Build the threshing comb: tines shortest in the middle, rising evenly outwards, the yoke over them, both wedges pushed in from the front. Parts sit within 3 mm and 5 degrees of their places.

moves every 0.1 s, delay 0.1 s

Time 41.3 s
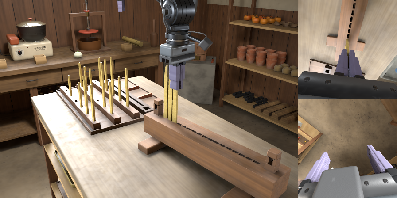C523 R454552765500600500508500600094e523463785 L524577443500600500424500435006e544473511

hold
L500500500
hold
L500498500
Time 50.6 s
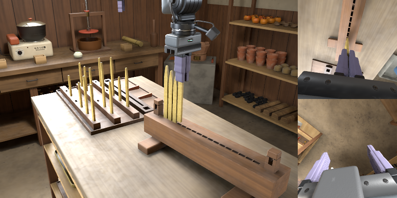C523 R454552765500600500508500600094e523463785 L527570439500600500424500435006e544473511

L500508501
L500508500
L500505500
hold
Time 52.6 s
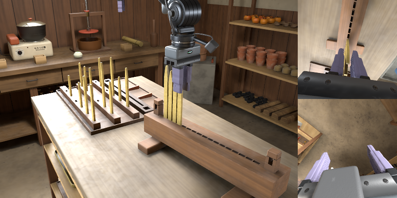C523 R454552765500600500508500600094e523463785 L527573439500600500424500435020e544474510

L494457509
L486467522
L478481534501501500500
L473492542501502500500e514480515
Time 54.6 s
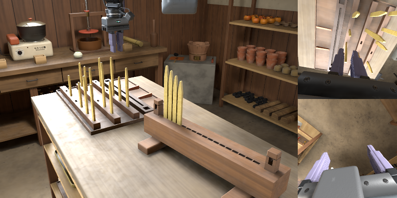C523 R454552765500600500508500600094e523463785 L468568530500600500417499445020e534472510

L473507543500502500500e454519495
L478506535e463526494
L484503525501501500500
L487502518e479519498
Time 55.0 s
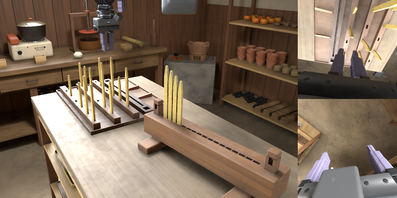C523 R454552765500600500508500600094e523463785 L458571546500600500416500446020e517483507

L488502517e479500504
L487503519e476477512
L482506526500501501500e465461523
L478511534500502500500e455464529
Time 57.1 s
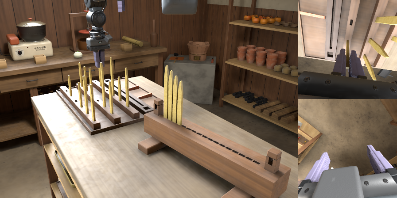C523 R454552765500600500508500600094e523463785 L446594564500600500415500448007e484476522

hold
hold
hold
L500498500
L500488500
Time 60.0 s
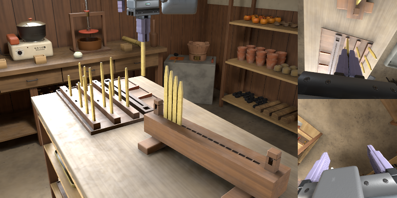C523 R454552765500600500508500600094e523463785 L503550478499600501420500440006e558455525

L537512462499499499500
L536512463499498499500
L536511463
L536511462500499500500
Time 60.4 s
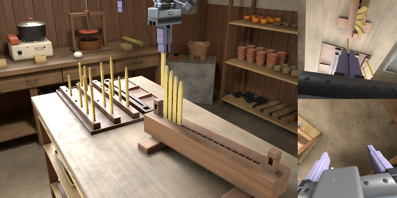C523 R454552765500600500508500600094e523463785 L520556462500600500421500438006e557458522

L535512462500499500500
L533512461499498500500
L528512461
L511515465499499500500
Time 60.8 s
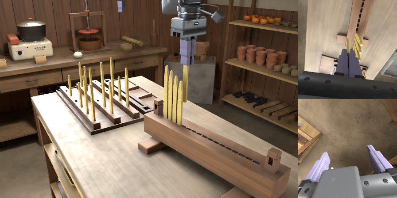C523 R454552765500600500508500600094e523463785 L535561445499600500423500437006e552466516

L493518471
L486522481500499499500
L488523490
L492516496
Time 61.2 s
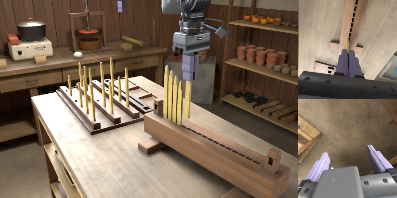C523 R454552765500600500508500600094e523463785 L531570435500600501424501436006e542476509

L497507499
hold
hold
hold
hold
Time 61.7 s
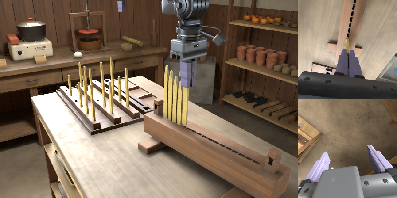C523 R454552765500600500508500600094e523463785 L531572435500600500424500436006e542477509

hold
L499501501
L499502501
L500504501
L500505500
L500506500
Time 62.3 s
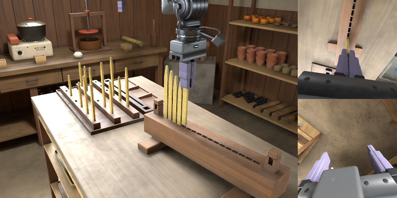C523 R454552765500600500508500600094e523463785 L530573435500600500424500435006e542478509

L500507500
hold
hold
hold
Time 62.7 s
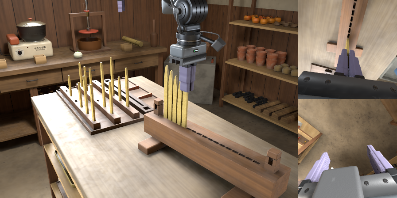C523 R454552765500600500508500600094e523463785 L530575435500600500424500435006e543479508

hold
L500509500
L500517500
L499518500
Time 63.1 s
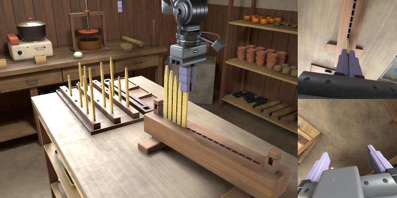C523 R454552765500600500508500600094e523463785 L530578435500600500424500436006e542481508

L500512500500499500514
L500506500
L500502500
hold
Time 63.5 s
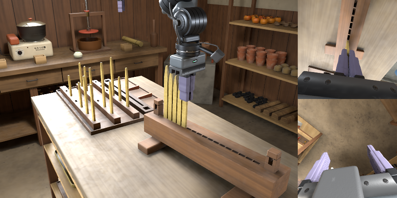C523 R454552765500600500508500600094e523463785 L530582435500600500424500435011e542483507

hold
hold
L500498500
L501486500
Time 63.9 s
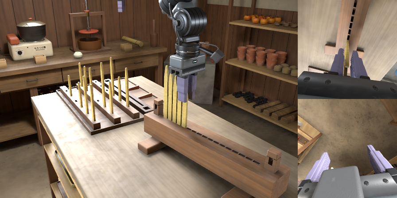C523 R454552765500600500508500600094e523463785 L530582435500600500424500435020e542483507

L500473501
L496464504
L490461510500501501500
L482465520
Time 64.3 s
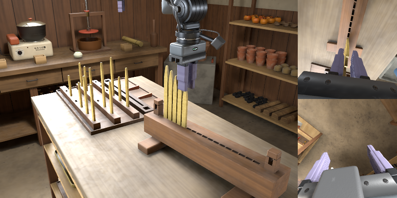C523 R454552765500600500508500600094e523463785 L529570437500600500424500435020e544473511

L474472530500501500500
L468483537501502500500
L465493539501502500500
L464500540500502500500
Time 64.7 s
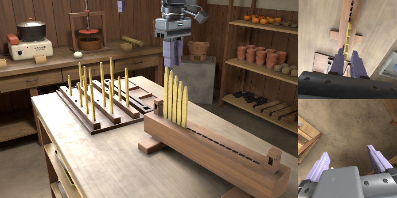C523 R454552765500600500508500600094e523463785 L517559450500600500422500437020e549463516

L464503540
L464506539501501500500
L465507539501502500500
L465508539
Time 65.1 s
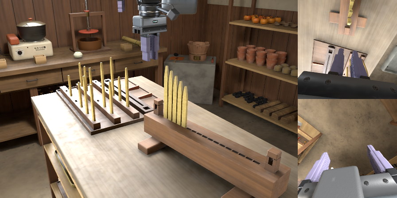C523 R454552765500600500508500600094e523463785 L499561470500600500420500439020e550463517

L465508539500502500500
L464508540500502500500
L464508539501502501500
L465508539501502500500
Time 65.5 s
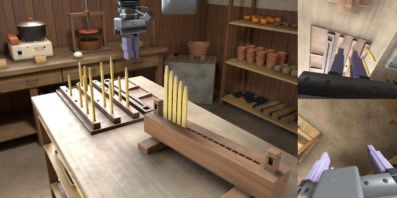C523 R454552765500600500508500600094e523463785 L484564486500600499419500441020e546466514

L465508539500502500500
L465508540
L465508540501502500500
L465508539501502500500e468515492
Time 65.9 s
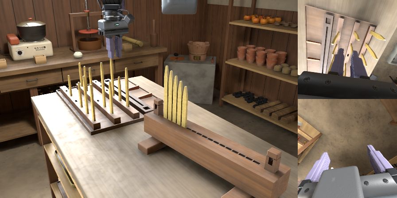C523 R454552765500600500508500600094e523463785 L469568503500600499418499443020e536473509

L465509538500502500500e464508496
L468511535e463507499
L469514534500502500500e464515498
L474513529e470522497
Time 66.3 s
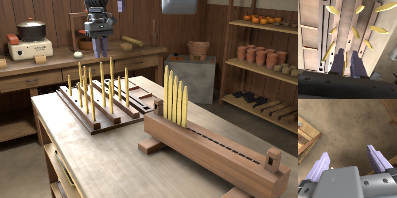C523 R454552765500600500509500600094e523463784 L454572519500600499416500446020e519478508

L479511523e477523497
L483510518e479511501
L483510517500501501500e478492507
L486514515
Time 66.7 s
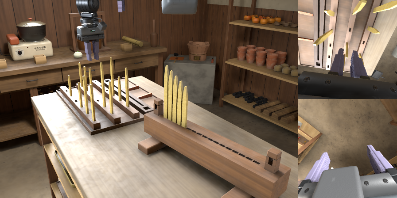C523 R454552765500600500508500600094e523463785 L443578530500600499415499447020e509482509

L490518512501501500500
L495513507
L498505502
hold
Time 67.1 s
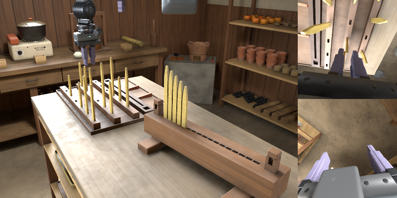C523 R454552765500600500508500600094e523463785 L441583533500600500415500448020e503481511

hold
L500500500
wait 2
L501515500
L502530501500500500493
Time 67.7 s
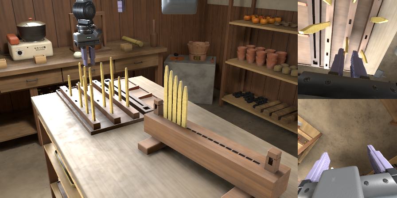C523 R454552765500600500508500600094e523463785 L441586533500600500415500448020e502482511

L502532501
L500525500
L499514500
hold
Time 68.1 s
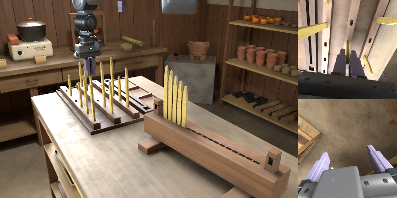C523 R454552765500600500508500600094e523463785 L441597534500600500415500448013e498484512

hold
L500500500500500500487
hold
hold
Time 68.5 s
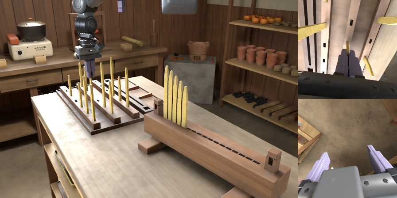C523 R454552765500600500508500600094e523463785 L441597534500600500415500448006e498484512

hold
L501498500
L500488500
L500476500
L500462499
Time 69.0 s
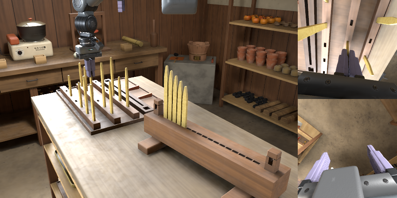C523 R454552765500600500508500600094e523463785 L441593534499600500415500448006e500483511

L501451498
L505448493e521481499
L510450488e522467505
L516454480e526460509
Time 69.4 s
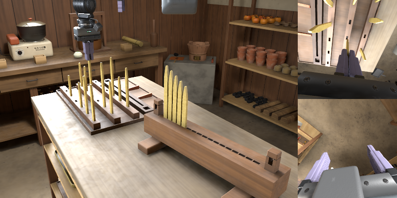C523 R454552765500600500508500600094e523463785 L442572532499600500415500448006e510474511

L520457474500499499500e530458513
L522459471e532464513
L522459470499499500500
L523463469499498500500
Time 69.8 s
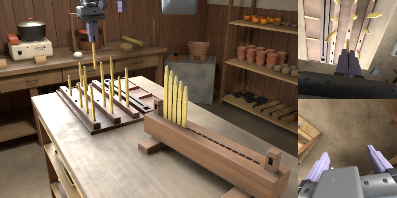C523 R454552765500600500508500600094e523463785 L453551519499600500415499447006e524459516

L526470466
L529482461500499500500
L531493458500498500500
L532502458
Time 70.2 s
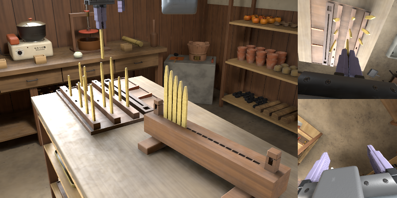C523 R454552765500600500508500600094e523463785 L464542504499600500417499445006e537454520

L531508458500499499500
L531511458500498499500
L532512458499498500500
L532513458
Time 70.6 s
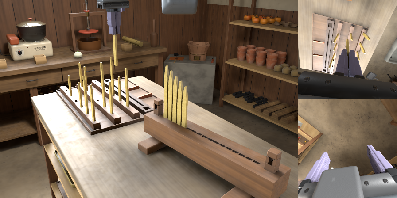C523 R454552765500600500508500600094e523463785 L480546483500600501418500442006e543455520

L531513458499499500500
L531512458499498500500
L531512458499498500500
L531512458500498500500
